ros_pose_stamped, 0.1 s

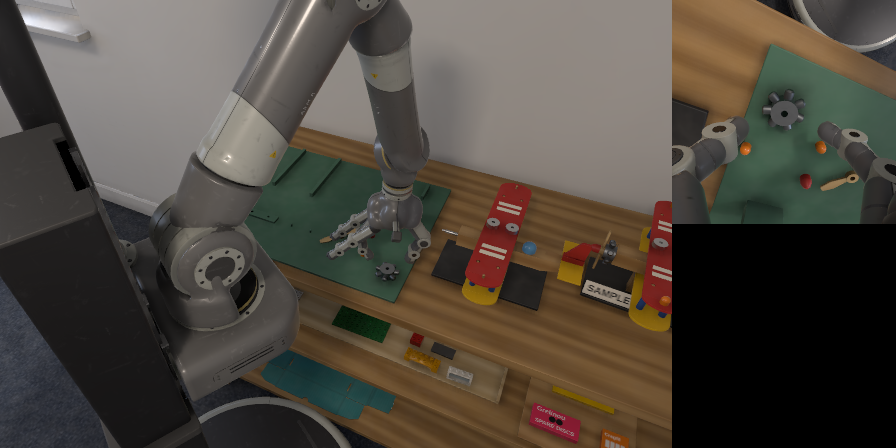R 464 74 840, -2 2 -100, -77 63 3, 67, tips 0 -47 176, 30 125 156, 0 44 178, -30 124 157. Base. Camera -50 -518 1636, 40 63 -67, 84 -55 -2
pose: {position: {x: 0.4636, y: 0.0739, z: 0.8396}, orientation: {x: 0.428, y: -0.904, z: -0.013, w: 0.008}}
gripper: {position: 0.0673}
thumb: {thumb_x: 0.0000, thumb_y: -0.0465, thumb_z: 0.1758}
index: {index_x: 0.0303, index_y: 0.1250, index_z: 0.1565}
middle: {middle_x: 0.0000, middle_y: 0.0441, middle_z: 0.1781}
ring: {ring_x: -0.0303, ring_y: 0.1245, ring_z: 0.1570}
base: {forward: 0.0000, left: 0.0000, turn_left: 0.000}

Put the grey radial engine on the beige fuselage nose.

pose: {position: {x: 0.4638, y: 0.0740, z: 0.8266}, orientation: {x: 0.428, y: -0.904, z: -0.013, w: 0.008}}
gripper: {position: 0.0677}
thumb: {thumb_x: 0.0000, thumb_y: -0.0467, thumb_z: 0.1758}
index: {index_x: 0.0303, index_y: 0.1257, index_z: 0.1562}
middle: {middle_x: 0.0000, middle_y: 0.0443, middle_z: 0.1781}
ring: {ring_x: -0.0303, ring_y: 0.1242, ring_z: 0.1576}
